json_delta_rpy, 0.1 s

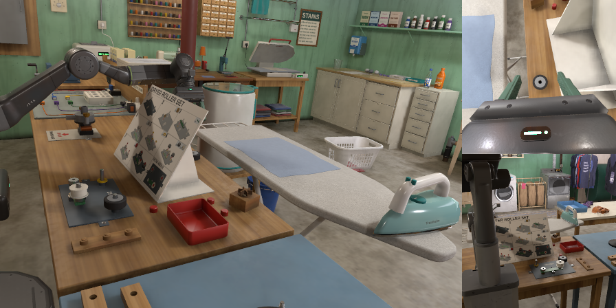R 795 -143 159, -1 -61 -79, -100 2 0, 76. Base. Camera 242 -1345 501, 49 80 -34, 87 -49 9

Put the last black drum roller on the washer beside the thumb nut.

{"arm": {"position": {"x": 0.0, "y": -1.1, "z": -21.3}}}
